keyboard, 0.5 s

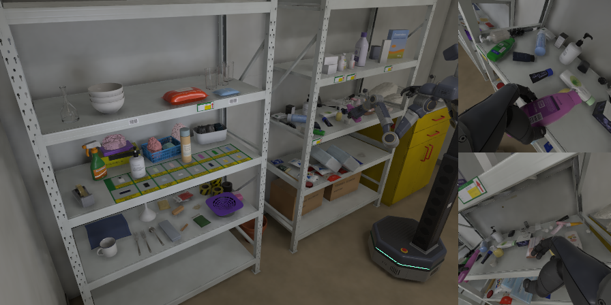R 1364 734 2333, -80 52 -30, -37 -4 93, 50, tips 15 14 124, 23 79 126, 6 80 125, -10 41 66, -21 40 59. L 928 827 2162, 25 64 73, 92 -40 3, 51, tips 15 -15 124, 24 -81 126, 6 -81 125, -10 -42 56, -22 -42 51. Base. Camera 942, 0 47 88, 100 0 0

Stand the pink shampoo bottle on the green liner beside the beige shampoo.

R> a41 f4 i5 q18 j8 L> d92 r7 w28 i10 e16 l2 x15
